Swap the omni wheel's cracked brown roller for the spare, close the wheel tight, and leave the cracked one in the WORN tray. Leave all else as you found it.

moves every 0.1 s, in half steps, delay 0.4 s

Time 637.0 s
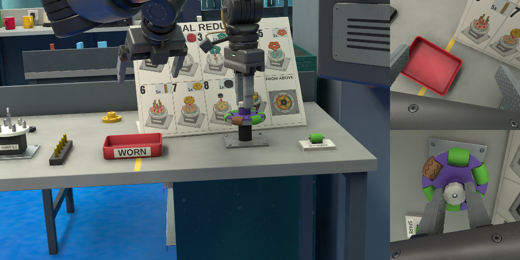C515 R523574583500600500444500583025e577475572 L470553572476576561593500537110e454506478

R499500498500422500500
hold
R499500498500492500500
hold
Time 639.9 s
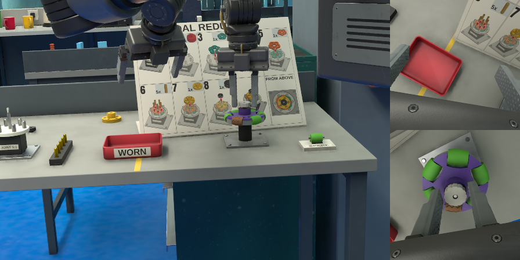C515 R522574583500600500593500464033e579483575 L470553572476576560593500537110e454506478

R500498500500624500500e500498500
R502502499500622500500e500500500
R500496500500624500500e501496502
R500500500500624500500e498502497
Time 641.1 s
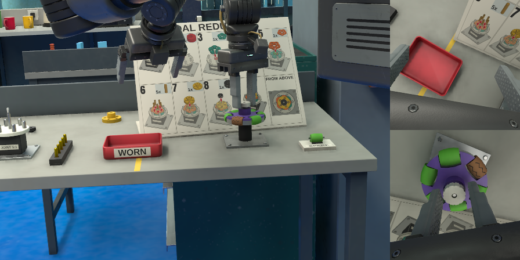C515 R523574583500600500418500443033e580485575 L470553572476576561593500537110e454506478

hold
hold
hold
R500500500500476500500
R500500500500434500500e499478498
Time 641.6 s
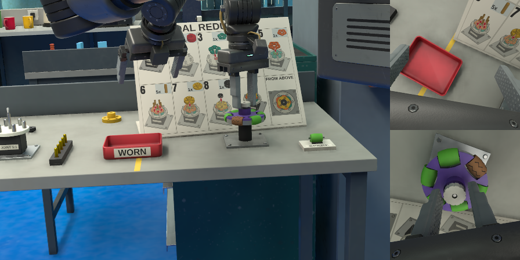C515 R523574583500600500418500443026e580485575 L470553572476576561593500537110e454506478

R500500500500396500500
R500500500500380500500
R500500500500376500500
R500500500500378500500
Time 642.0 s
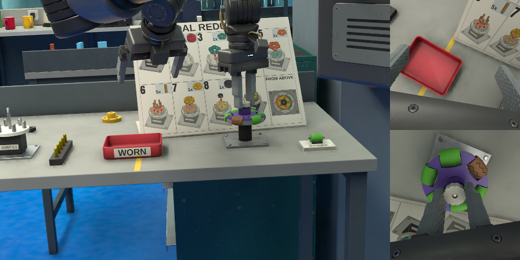C515 R523574583500600500429500430025e579484575 L470553572476576561593500537110e454506478

R500500500500378500500e489468488
R500500500500378500500
R500500500499378498500e495482493
R500500500499376498500e499498498
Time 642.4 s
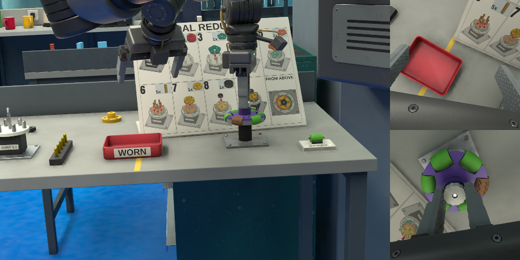C515 R523574583500600500500500400025e578479574 L470553572476576561593500537110e454506478

R500500500499376498500e501506502
R501500502500376500500
R501500502499378498500e499498498
R501500502499378498500e499498498
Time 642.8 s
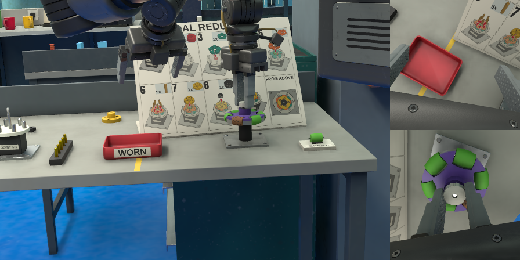C515 R523574582500600500572500430025e577475573 L470553572476576561593500537110e454506478

R498500501499378498500e499500498
R498500501500376500500e496502498
R498500501500376500500e500502500
R498500501500378500500e500502500
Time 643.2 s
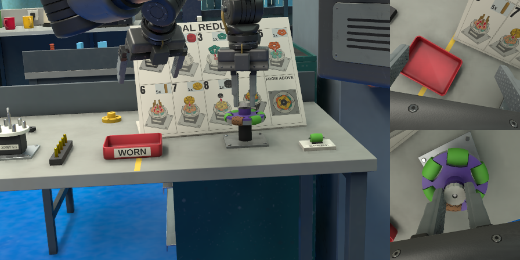C515 R523574582500600500600500504025e578475573 L470553572476576561593500537110e454506478

R498500501500378500500e499498498
R498500501502376499500e499498498
R498500501502376499500e499498498
R498500501502376499500e500502500
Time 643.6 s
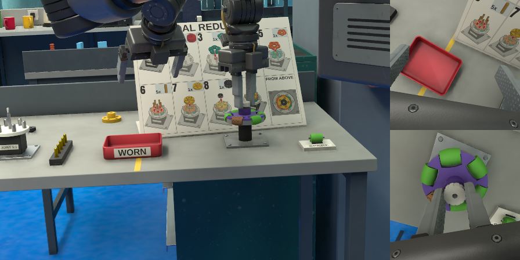C515 R523574582500600500566500575025e578475573 L470553572476576561593500537110e454506478

R498500501500376500500
R498500501500376500500e499498498
R498500501500376500500e500500500
R498500501500378500500e501504502
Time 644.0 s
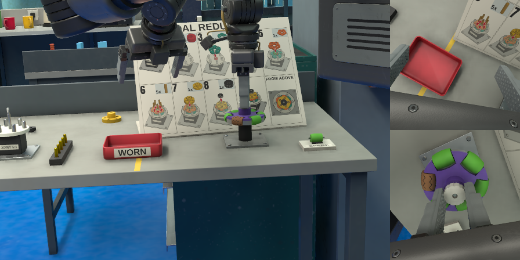C515 R523574583500600500492500600025e577475573 L470553572476576561593500537110e454506478

R500500500500378500500e499496498
R500500500500376500500
R500500500500400500500
R500500500500442500500
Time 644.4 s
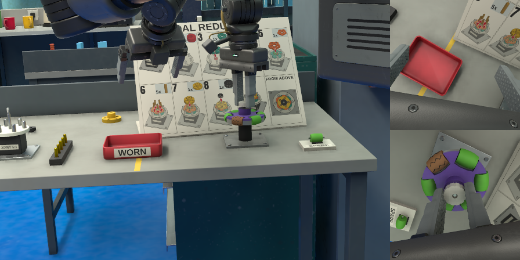C515 R523574583500600500423500563025e577475572 L470553572476576561593500537110e454506478

hold
hold
hold
R500500500500500500510
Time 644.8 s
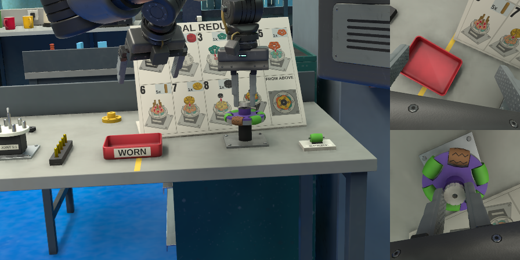C515 R523574583500600500400500504025e576472571 L470553572476576561593500537110e454506478

R500500500500500500508
hold
hold
R499500498500526500500
R499500498500568500500
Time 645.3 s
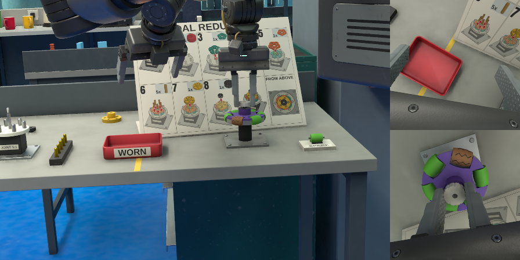C515 R523574583500600500400500502030e576472571 L470553572476576561593500537110e454506478

R500500500500604500500
R501500502500618500500
R501500502500624500500
R502500499500624500500
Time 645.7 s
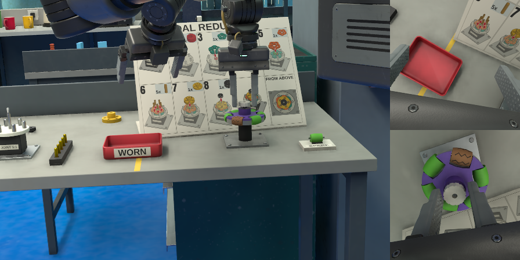C515 R522574582500600500401500512033e577473572 L470553572476576561593500537110e454506478

R500498500500622500500
R500500500502624499500
R500500500502624499500
R500500500500624500500e502510503
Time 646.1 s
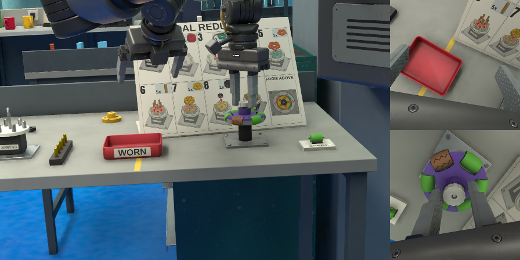C515 R522574583500600500437500578033e578479574 L470553572476576561593500537110e454506478

R502500499500622500500e500498500
R500500500501624502500e503496500
R500500497500624500500e500504500 Le497500500
R500498500500624500500e500500500
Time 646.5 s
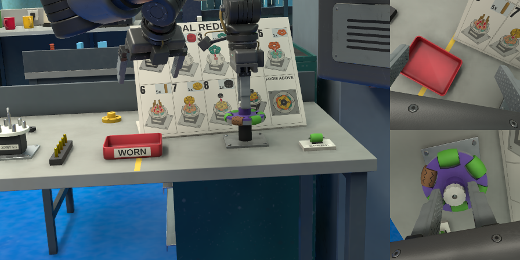C515 R522574583500600500513500599033e579484575 L470553572476576561593500537110e454506478

R500496500500622500500e500496500
R502502499502622499500e501500502
R502502499500624500500e499498498
R500498500500624500500
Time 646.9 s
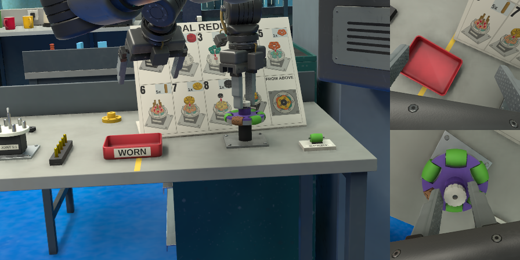C515 R522574582500600500581500559033e579483575 L470553572476576561593500537110e454506478

R500500500500624500500e501500502
R500502500500624500500e500504500
R500500500500624500500e499496498
R500498500500624500500e499498498
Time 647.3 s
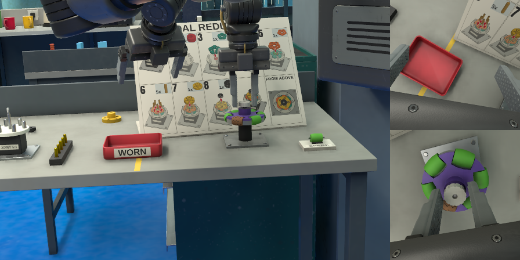C515 R523574583500600500599500483033e579483575 L470553572476576561593500537110e454505478

R502500499500624500500e500498500
R500500500500624500500
R500498500500624500500e500498500
R500500500500622500500e499498498
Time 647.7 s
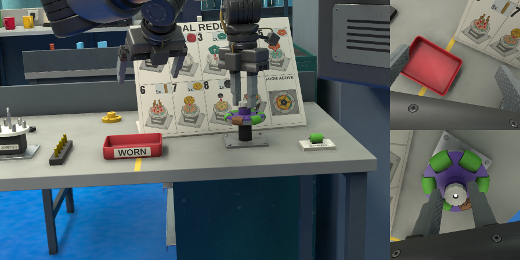C515 R522574583500600500556500417033e579483575 L470553572476576561593500537110e454506478

R500498500500622500500e499492498
R500498500500624500500
R502500499500600500500
R502502499500558500500
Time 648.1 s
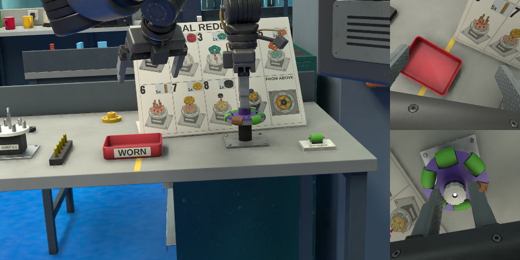C515 R523574583500600500478500402033e579483575 L470553572476576560593500537110e454506478

hold
hold
hold
hold
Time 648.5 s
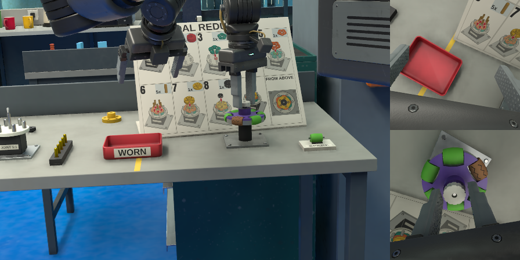C515 R523574582500600500419500441033e580485575 L470553572476576561593500537110e454506478

hold
R500500500500500500484
hold
hold
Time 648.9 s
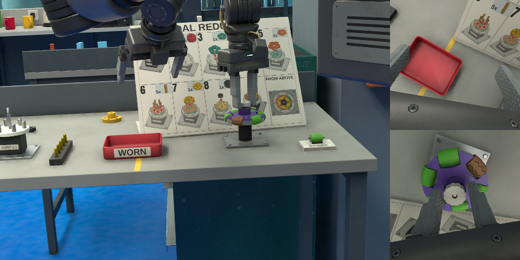C515 R523574582500600500417500444033e580486575 L470553572476576561593500537110e454506478

hold
R500500500500476500500
R500500500500432500500
R500498500500396500500e498472497
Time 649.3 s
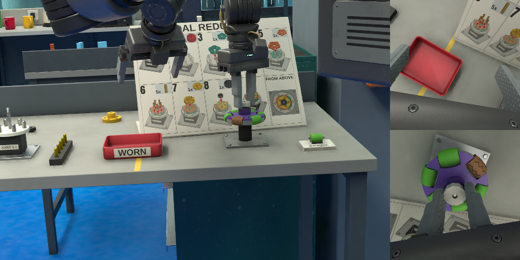C515 R523574583500600500417500444025e580485575 L470553572476576561593500537110e454506478

R500500500500378500500
R500500500500378500500
R500498500500376500500
R500498500500378500500e493466490
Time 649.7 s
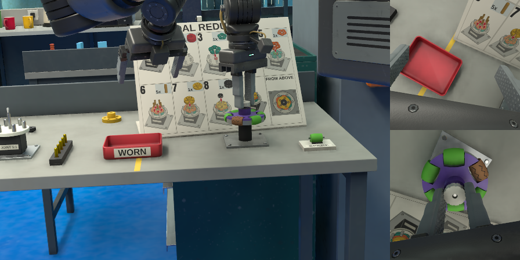C515 R523574583500600500442500418025e579483575 L470553572476576561593500537110e454506478

R500498500500376500500
R500498500500378500500
R500498500500378500500e497488495
R500498500500376500500e499496498
